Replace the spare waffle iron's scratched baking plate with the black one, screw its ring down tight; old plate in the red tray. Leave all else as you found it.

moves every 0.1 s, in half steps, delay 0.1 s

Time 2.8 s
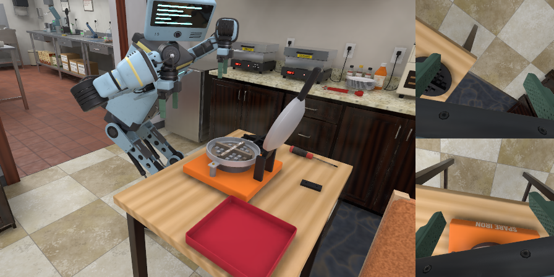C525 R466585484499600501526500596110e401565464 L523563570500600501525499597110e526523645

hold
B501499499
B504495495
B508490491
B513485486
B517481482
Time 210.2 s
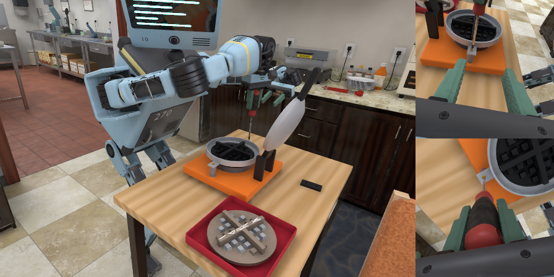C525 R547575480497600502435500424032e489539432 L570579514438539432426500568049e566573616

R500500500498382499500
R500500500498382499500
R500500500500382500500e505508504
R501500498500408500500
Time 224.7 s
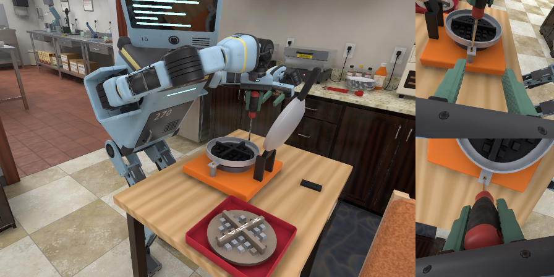C525 R547577480501600503404501529032e485531431 L570579514438539432426500568049e566573616

R500512500499610502500e494484504
R500512500499612502500e493482506
R501512498501614503500e495482509
R501512498501614503500e493478512
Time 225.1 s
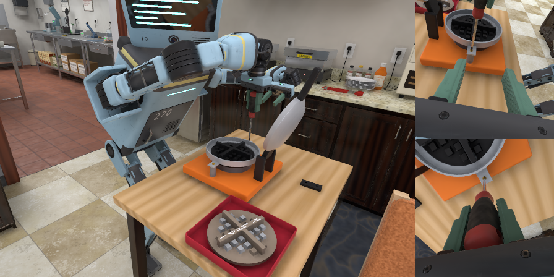C525 R547577480503600501457500590032e484527433 L570579514438539432426500568049e566573616

R501512498499614502500e494478515
R500512500499612502500e496480516
R500512500499612502500e495478518
R498512499501614503500e495476519
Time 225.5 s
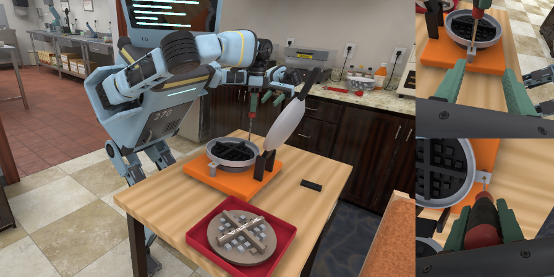C525 R547577480503600499539500592032e482521436 L570579514438539432426500568049e566573616

R498512499501614503500e494476521
R498508499499614502500e493478523
R498502499499610502500e495478524
R498498499499574502500
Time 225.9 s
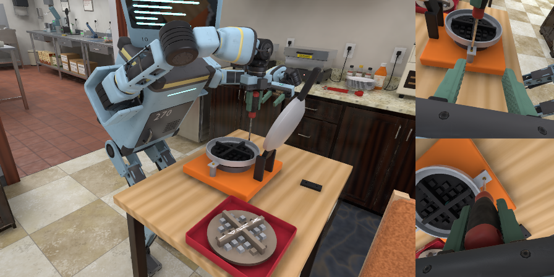C525 R547577480501600498591500541032e481517439 L570580514438539432426500568049e566573616

R498492499e501500503
R498492499499466502500e516538474
R501494498500414500500e521554461
R503498497500388500500
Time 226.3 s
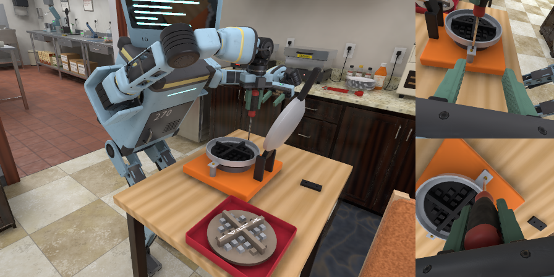C525 R547576480500600498592501540032e481518439 L570579515438539432426500568049e566573616

R502500501498382499500
R501500503498382499500e508526486
R499500502500384500500
R499500502500388500500e505518491
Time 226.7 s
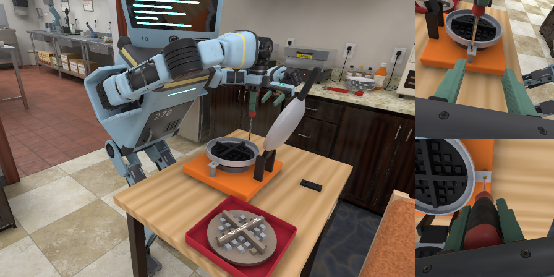C525 R547575480502600499528501596032e484527434 L570579514438539432426500568049e566573616

R499500502498392499500
R499500502498392499500e505510498
R499500502500388500500
R500500500500384500500e506516496
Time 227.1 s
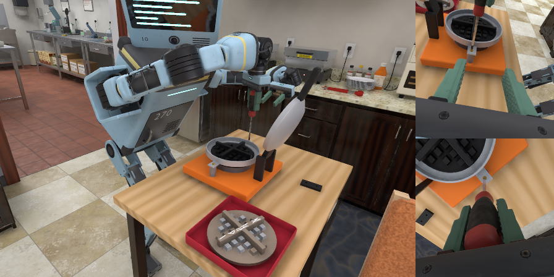C525 R547575480502600501439500579032e486532431 L570579514438539432426500568049e566573616

R500500500498382499500
R500500500498382499500
R500500500498382499500e510518502
R500500500500382500500
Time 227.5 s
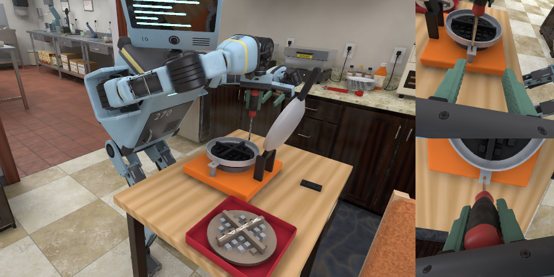C525 R547576480501600502401501513032e487535431 L570579514438539432426500568049e566573616

R497500501500382500500
R498500499498382499500e507514503
R501500498498382499500
R500500500498382499500e505510504
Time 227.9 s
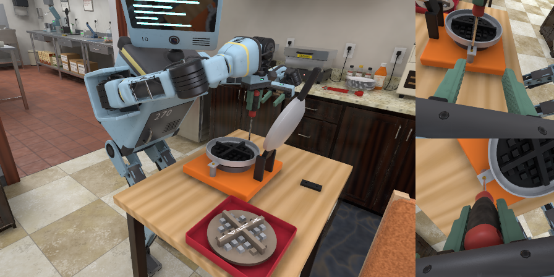C525 R547575480499600502436500423032e489540432 L570579514438539432426500568049e566573616

R500500500500380500500
R500498500500380500500
R501500498500382500500e505508504
R501500498498410499500
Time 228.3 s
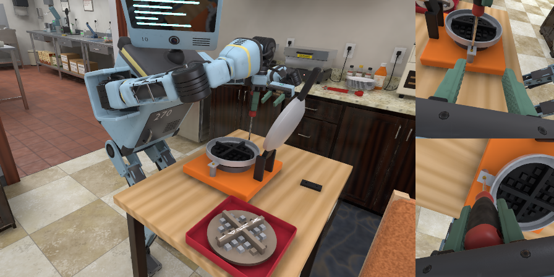C525 R547575480497600501509501400032e490542432 L570579514438539432426500568049e566573616

R500500500498456499500
R500500500500488500500
R500500500
hold
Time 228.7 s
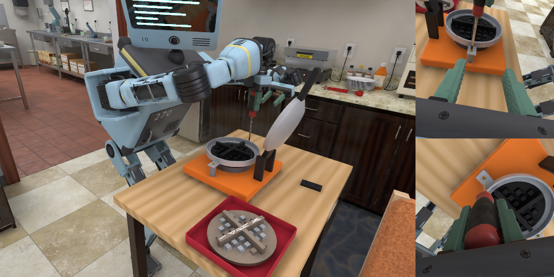C525 R547575480498600499539500408032e491543433 L570579514438539432426500568049e566573616

hold
Re494488498
R500502500
R500504500e494488498
R500508500e496490499
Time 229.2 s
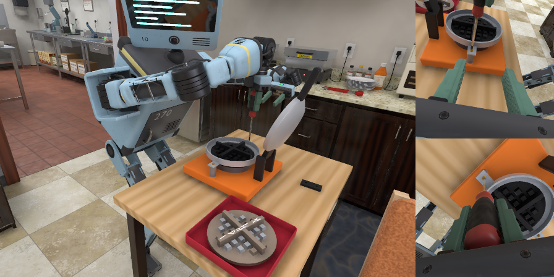C525 R547576480498600499539500408032e490541433 L570579514438539432426500568049e566573616

R500512500
R500514500500514500500
R500512500502542501500
R502512501501572503500e492482499
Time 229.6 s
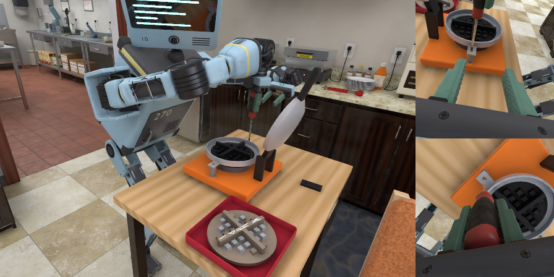C525 R547577480498600500535500406032e490540432 L570579514438539432426500568049e566573616

R501512503501598503500e487470499
R499512502500614500500e488474498
R499512502500618500500e493484497
R502512501502620501500e493486497
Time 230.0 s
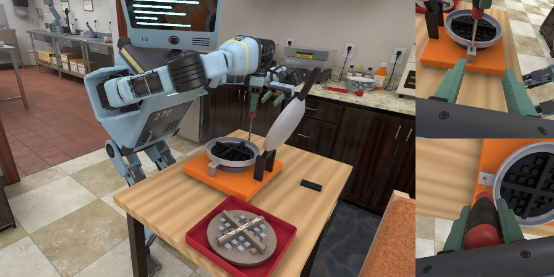C525 R547577480499600502458501409032e487534432 L570579514438539432426500568049e566573616

R502512501501620503500e490484498
R502512501501620503500e491482501
R502512501499620502500e490480503
R500512500500606500500e496490500
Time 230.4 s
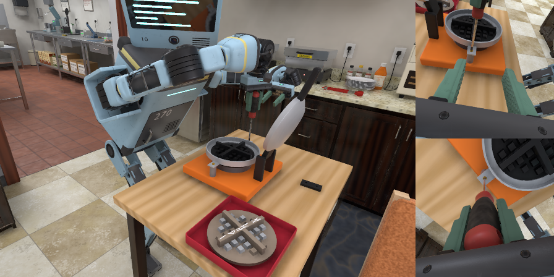C525 R547577480500600503403501476032e485529432 L570579514438539432426500568049e566573616

R500512500500582500500
R500512500501566503500
R500512500501560503500
R500512500499560502500
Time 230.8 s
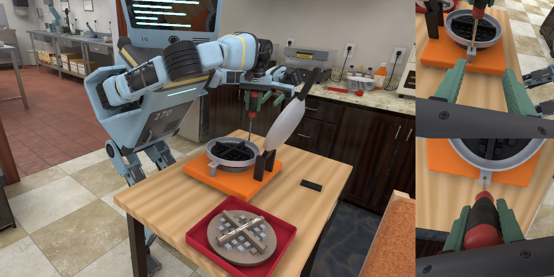C525 R547577480502600502405501530032e484528432 L570579514438539432426500568049e566573616

R500512500499560502500e496490505
R500512500501558503500e495486507
R501512498501558503500e497488507
R500512500499560502500e497490507
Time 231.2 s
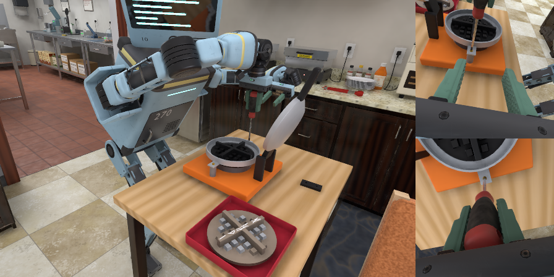C525 R547577480503600501426501568032e483525433 L570579514438539432426500568049e566573616

R500512500499560502500e497490507
R500512500499560502500e498488510
R500512500499560502500e503502503
R501512498499560502500e505510498
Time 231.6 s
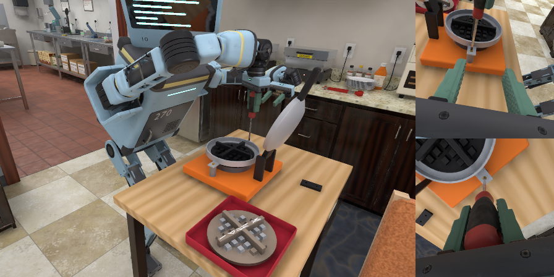C525 R547577480503600500467501595032e482522435 L570579514438539432426500568049e566573616

R501512498501560503500e502504501
R501512498501560503500e500498504
R500512500499560502500e502500505
R500512500499560502500e503502503
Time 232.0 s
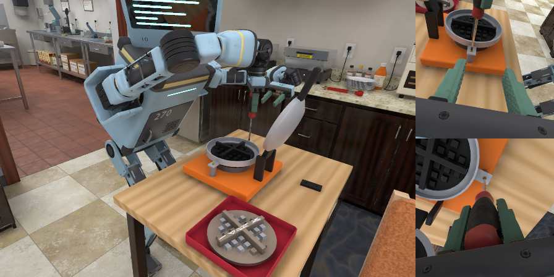C525 R547577480503600499510500599032e482522436 L570579514438539432426500568049e566573616

R499512497499560502500e506512496
R499512497500560500500
R499512497502562501500
R501512498501562503500e503504503
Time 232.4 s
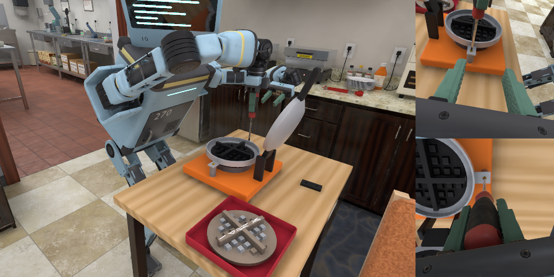C525 R547577480503600498546500589032e482522435 L570579514438539432426500568049e566573616

R500512500499562502500e506510500
R500512500499562502500
R499512497499562502500
R499512497501562503500e502504501
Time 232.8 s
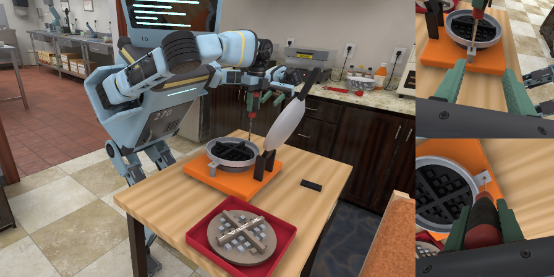C525 R547577480502600498580500560032e483522436 L570579514438539432426500568049e566573616

R499512497499562502500e505510498
R499512497499564502500e504504501
R499512497499564502500e500496506
R499510497499564502500e499492508
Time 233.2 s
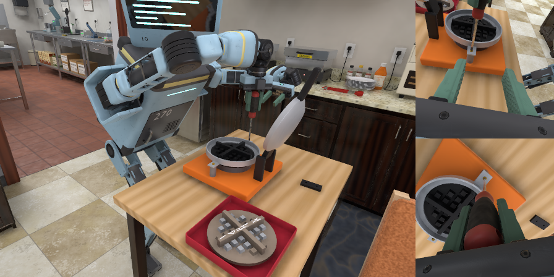C525 R547577480501600498598500521033e483522436 L570579514438539432426500568049e566573616

R498510499499564502500e498490510
R498508499499556502500e498490510
R498508499499544502500
R498508499499528504500
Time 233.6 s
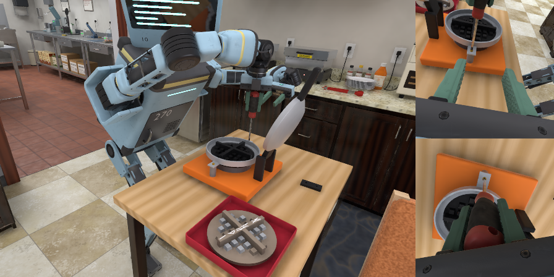C525 R547578480500600498597500475033e482520438 L570579514438539432426500568049e566573616

hold
R498506499499508502500
hold
hold
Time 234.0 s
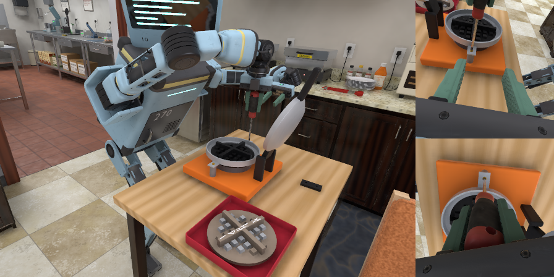C525 R547578480499600498595500468033e482520438 L570579514438539432426500568049e566573616

R501506498499496502500
R501504498499486502500
R498504499499482502500
R498502499499482502500
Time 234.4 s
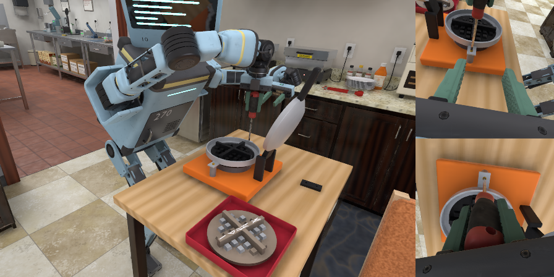C525 R547578479499600498597500474033e482520438 L570579514438539432426500568049e566573616

R498498499499488502500
R498492499
R498488499
R500486500 L498498499
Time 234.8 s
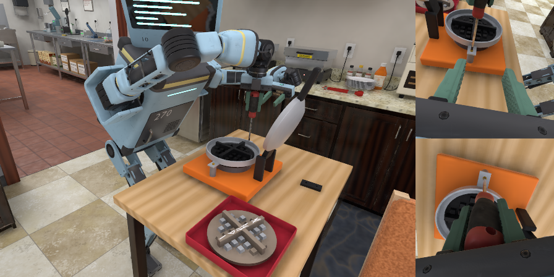C525 R547577479499600498598501481033e482520438 L570579514438539432426500568049e566573616

R500482500 L496496494501500498500
R498478499501502498500 L491490486503500497500
R490474492508504490500e482498468 L481478471507502494500
R481474482515502482500e463502434 L473468460507504492500
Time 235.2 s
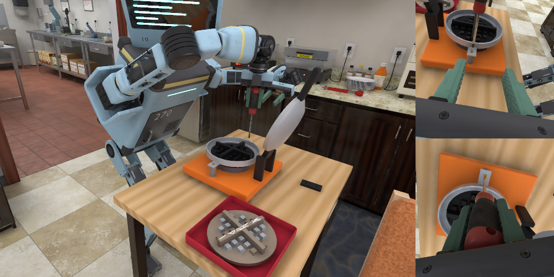C525 R546572479500600499598500480033e480519435 L569578512438541433427500568049e567573614

R472476472522502476500 L462458447510504491500
R463476469528502472500 L457452439511504489500
R457480466531502469500 L454448435511504487500e536476424
R454486463532502467500 L454448435511504487500e532466416
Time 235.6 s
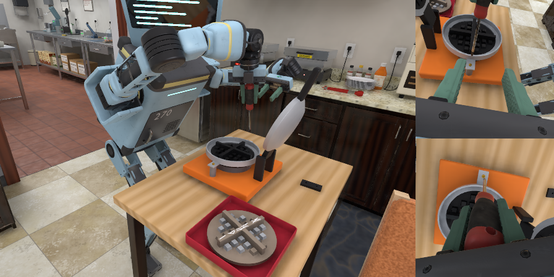C525 R541568474516598513597487477033e470520421 L562570502439549438429500570049e573571604

R453488465531502469500 L454450435511506487500e528462410
R456488468529502470500 L452454435511506489500e522456410
R461492472525502475500 L448464435510504491500e515460411
R471490476521500480500 L443474437508502490500e508466417
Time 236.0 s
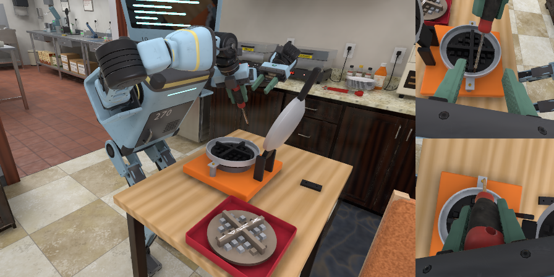C525 R531565467539585534591470471033e448528401 L552559487442560445431500573049e579563585

R480494484516500487500 L444488444507502494500e503474430
R488498491509502493500 L451496455504502495500e499476446
L467500470
R500498500 L479500483501500498500
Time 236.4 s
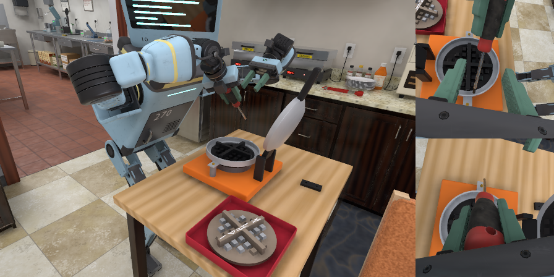C525 R526563463549575544587464465033e437535394 L539555474445567450433500574049e580556568

L490502492
R500500500
hold
hold
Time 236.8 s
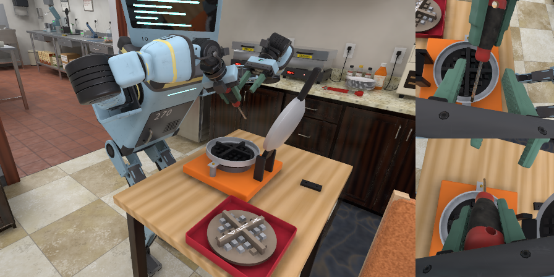C525 R526563463549576544587464466033e437535394 L537556472445567450433500574049e580555566

hold
hold
hold
L502500501
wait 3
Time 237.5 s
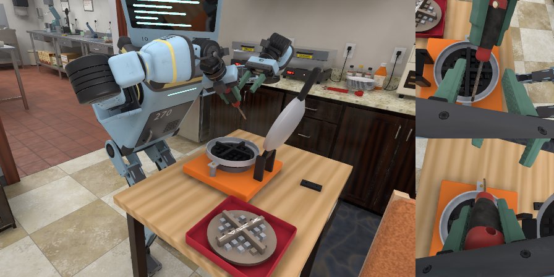C525 R526563463549576544587464466033e437535394 L537555473445567450433500574049e580555566

L495506496
L491514490
L484524481
L479530477502500501500
L477530476
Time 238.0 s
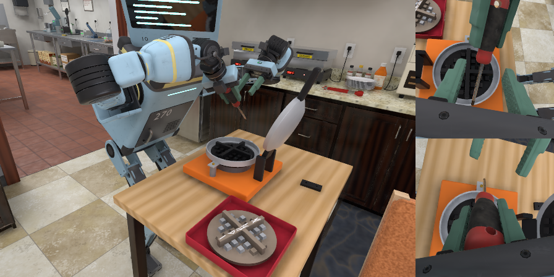C525 R526563463549576544587464466033e437535394 L535559470445567450433500574049e580557563

L478528479500500500495
L479526481
L480524484
L484520485
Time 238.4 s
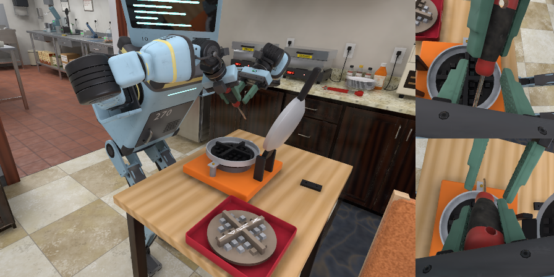C525 R526563463549576544587464466033e437535394 L530565466445567451433500574044e580559560

L489514489
L493506495
L498502499500500500497
L500500500
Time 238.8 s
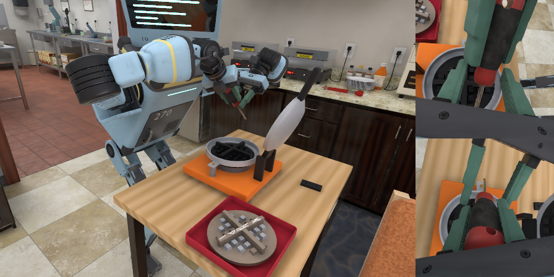C525 R526563463549576544587464466033e437535394 L528568463445567450433500574043e579560558

L500500500500500500460
hold
hold
hold
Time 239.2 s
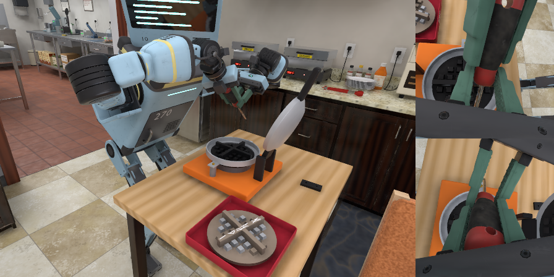C525 R526563463549576543587464466033e437535394 L528568463445567451433500574026e579560558

hold
hold
R500500500502500501516
hold
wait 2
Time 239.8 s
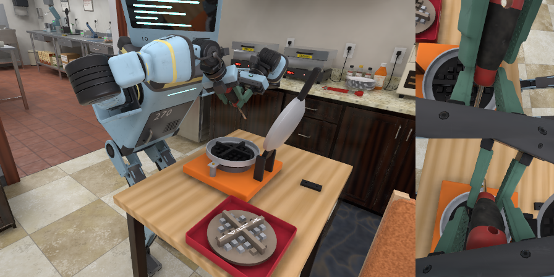C525 R526563463549576544587464465049e437535394 L528568463445567450433500574026e579560558

R496496499
R491486495
R482472485
R471456474
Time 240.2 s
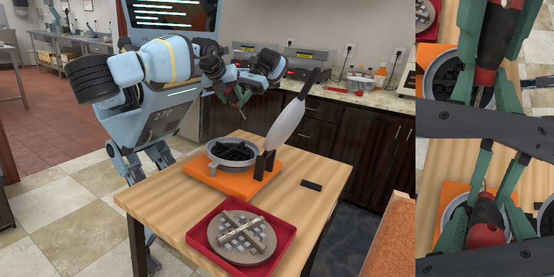C525 R525562462548576544587465465049e436535394 L528568463445567451433500574026e579560558

R463446467
R462442466
R468452473 L503498503501502498500
R479468483 L510492508500506496500
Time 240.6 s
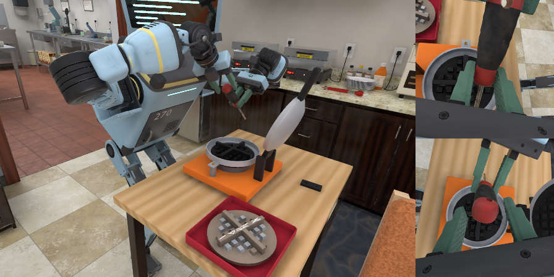C525 R517550455549575544587464465049e427534393 L528568463445567451433500574026e579560558

R489482489 L521484519500512494500
L533474532500518489500
L548468542500524483500
L562470550502532479500
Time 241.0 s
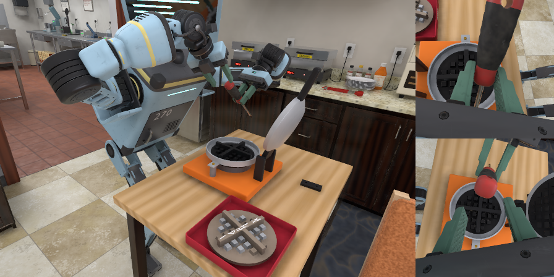C525 R515546453549575544587465465049e426534393 L532565467444570455440503580026e579559559

L578490549502538477500e500484506
R500500500e495494502 L590522539502540473500e499492502
L599550527500542472500e500508494
L604566520500544472500e500514489
